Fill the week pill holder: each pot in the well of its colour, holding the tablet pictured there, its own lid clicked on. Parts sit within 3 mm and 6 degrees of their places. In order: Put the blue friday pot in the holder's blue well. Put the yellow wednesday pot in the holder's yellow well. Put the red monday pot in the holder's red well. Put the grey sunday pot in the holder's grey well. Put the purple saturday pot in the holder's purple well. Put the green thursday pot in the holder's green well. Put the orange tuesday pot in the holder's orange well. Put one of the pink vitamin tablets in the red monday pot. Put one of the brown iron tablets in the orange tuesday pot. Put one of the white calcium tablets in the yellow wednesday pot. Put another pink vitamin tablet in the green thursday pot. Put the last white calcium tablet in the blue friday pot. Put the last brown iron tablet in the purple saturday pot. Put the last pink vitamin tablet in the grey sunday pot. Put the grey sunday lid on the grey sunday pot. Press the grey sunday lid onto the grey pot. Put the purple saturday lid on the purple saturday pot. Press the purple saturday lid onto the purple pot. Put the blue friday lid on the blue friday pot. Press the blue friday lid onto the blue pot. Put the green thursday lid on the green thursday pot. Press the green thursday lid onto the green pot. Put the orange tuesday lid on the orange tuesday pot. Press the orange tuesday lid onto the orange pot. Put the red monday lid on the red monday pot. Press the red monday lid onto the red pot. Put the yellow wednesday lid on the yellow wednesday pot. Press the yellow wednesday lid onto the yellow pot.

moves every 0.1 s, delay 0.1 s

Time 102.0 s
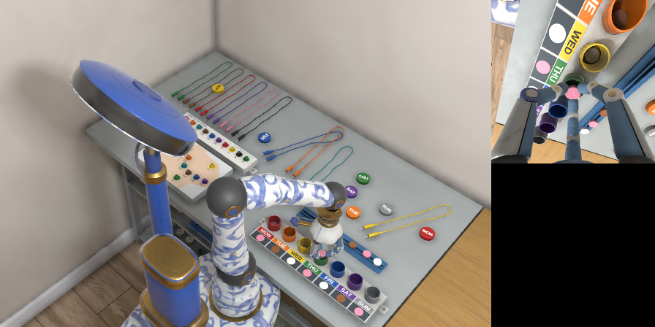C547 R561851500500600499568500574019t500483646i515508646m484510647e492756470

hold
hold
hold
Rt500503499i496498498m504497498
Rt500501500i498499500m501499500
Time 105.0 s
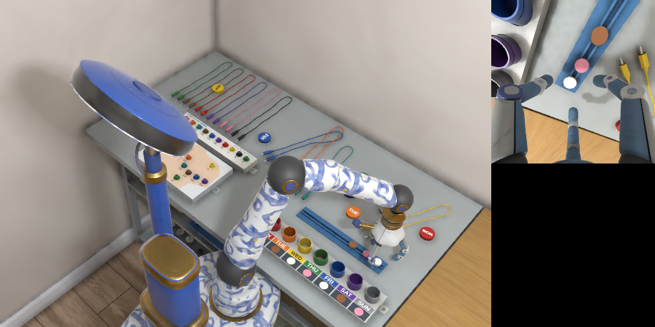C547 R604854500499600500569500573070t500457647i537522647m463522647e528763494

hold
hold
R500508500t500506500i495497500m505497500
R499515500500500499500t500512500i490494500m510494500
R499516500t500513500i489494500m511493500
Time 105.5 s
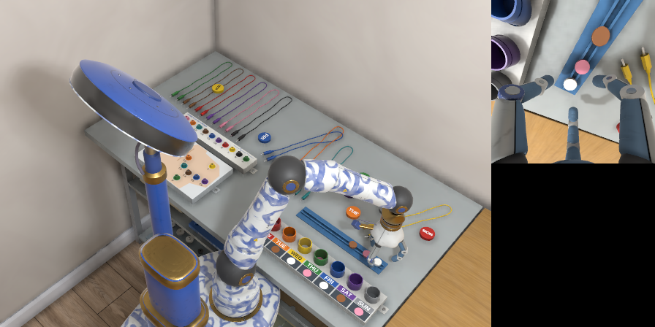C547 R604857500500600500569500573060t500462647i533519647m467519647e529763494

R499512499t500513500i489493500m511493500
R500507499t500513500i489493500m511493500
R500503500t500513500i489493500m512493500
Ri489494499m511494499
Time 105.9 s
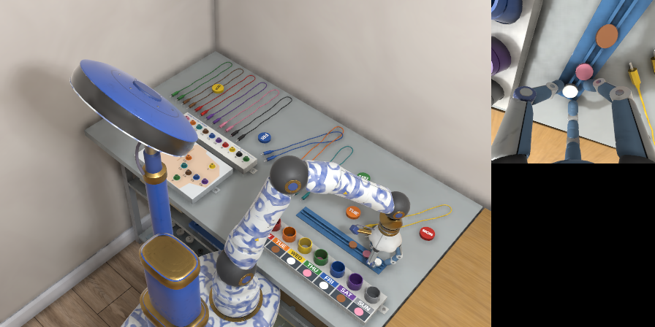C547 R604860500500600500569500573028t500479647i520511647m481511647e530764495

Rt500506499i494497499m506497499
Rt500502499i498499499
Rt500505498i495497497m506497497
R500498500t500505497i493496496m507496496
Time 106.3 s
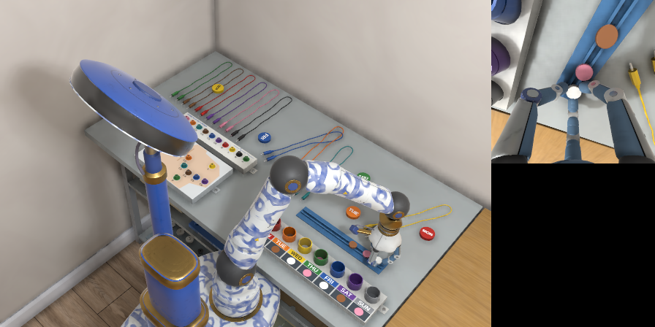C547 R604860500500600500569500573020t500483647i517510647m484509647e530764495

R500487500t500505498i494496497
R497475499
R484468494
R469468489i494497498
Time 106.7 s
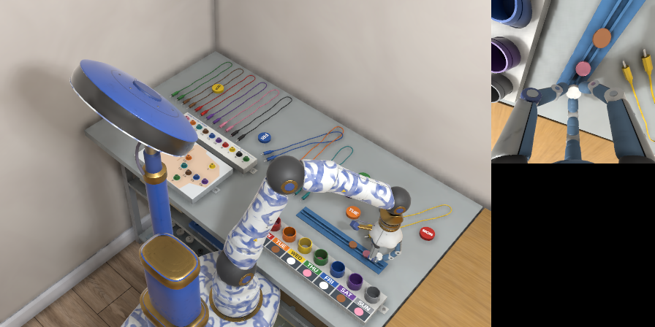C547 R601852499501600500569500573020t500483647i517509646m485509647e524761492

R457478485500499500500
R451491483
R450501483
R455506484
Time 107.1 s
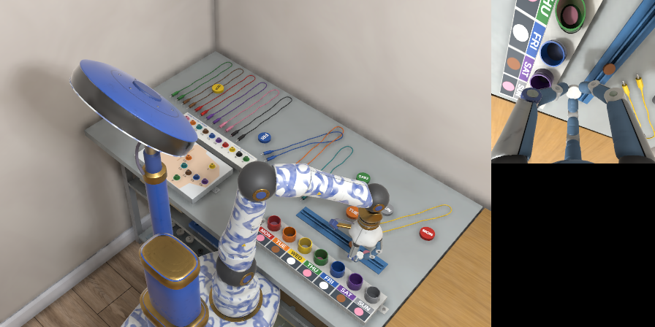C547 R582846493502600500568499573020t500483647i517509647m485509647e505756480

R468511489500499501500
R481513494
R492509497
R497503499
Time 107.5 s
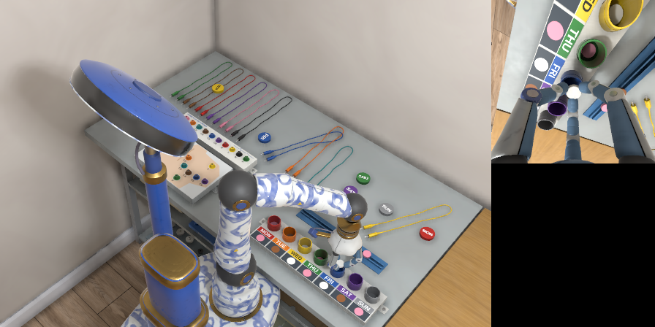C547 R572851489501600500568499574020t500483647i517509647m485509647e498756475

hold
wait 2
R500500499
hold
R499500499
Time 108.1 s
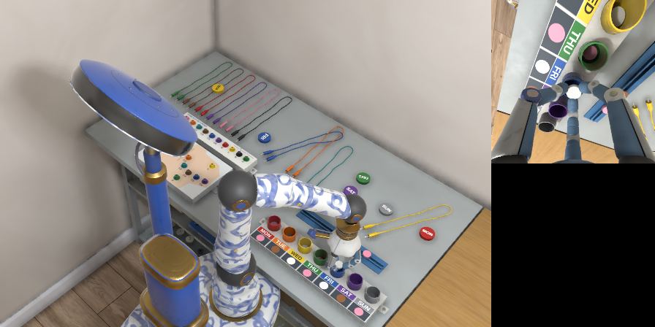C547 R572851489501600500568499574020t500483647i517509647m485509647e498756475

hold
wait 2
Rt500503499i497498499m503498499
Rt500499500i499500500m501500500
Ri501500500m499500500
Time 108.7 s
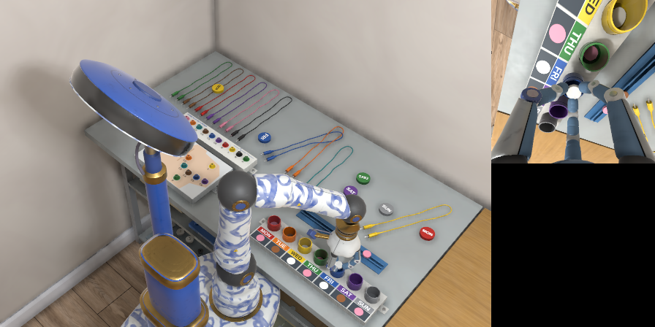C547 R572851489501600500568499574020t500483647i517509647m484509647e498756475

Rt500498500i502501500m499501500
Rt500498500m498501500
Rt500497500i502502500m498502500
Rt500493500i505503500m494503500
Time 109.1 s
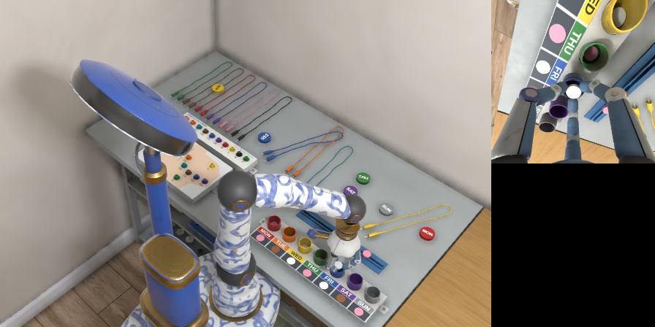C547 R572851489501600500568499574024t500480647i519510647m483510647e498756475

Ri504503499
hold
hold
hold
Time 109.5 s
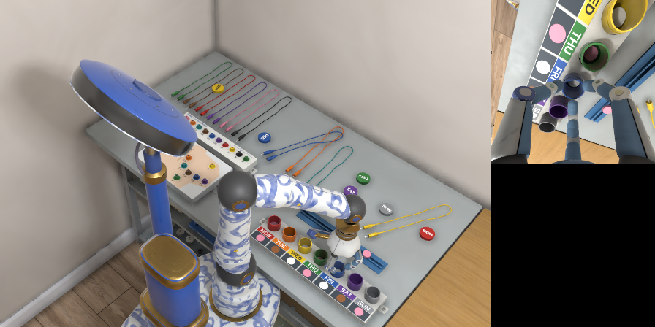C547 R572851489501600500568499574036t500474647i523513646m477513647e498756475

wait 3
R503493504t500495499i504502500m496503499
R507487511t500490499i509505500m491506499
R514488523t500485500i513508501m487508500
R520493534t500488500i511506500m489507500
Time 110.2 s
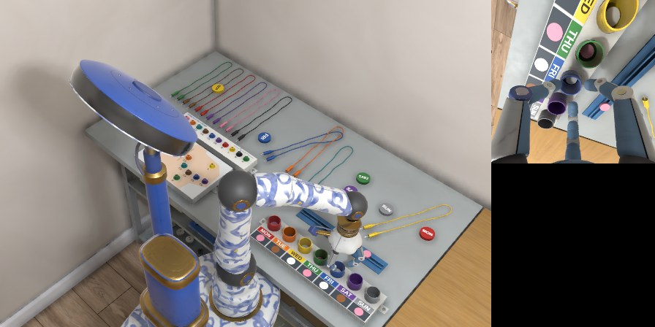C547 R574847492501600500568499574050t500466646i528516646m472516646e500756477

R523498541500500501500i507504500m493504500
R523502541500501501500
R520508535
R517513529
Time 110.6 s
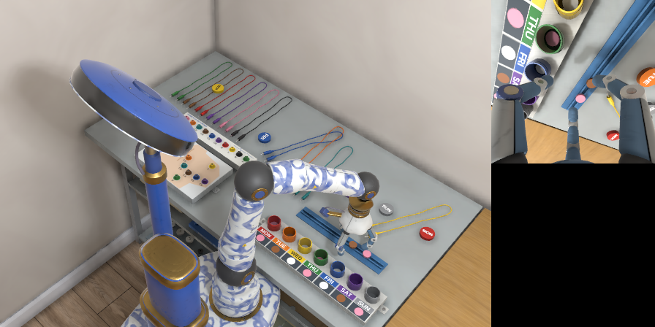C547 R584847509499600500568501573069t500457646i537521647m463521647e512757487

R510516518
R505515508
R501510502
hold
